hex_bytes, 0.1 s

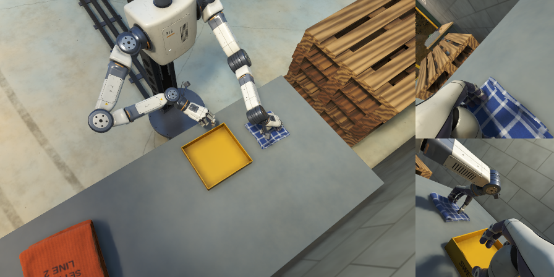R 20 1108 578, 42 89 -20, 80 -46 -38, 41, tips 15 19 124, 24 74 125, 6 75 125, -10 41 66, -21 39 59. L 342 1176 565, 1 100 1, -96 2 -28, 70, tips 15 -4 125, 21 -90 125, 4 -90 125, -12 -90 122, -27 -88 110. Base. Camera 2006, 2 91 40, 100 -2 0

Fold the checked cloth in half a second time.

80080080080080080093E80080080080080080080080080080080080080080080080180081D800800800460800800800800800800800800800800800800800800800800800800
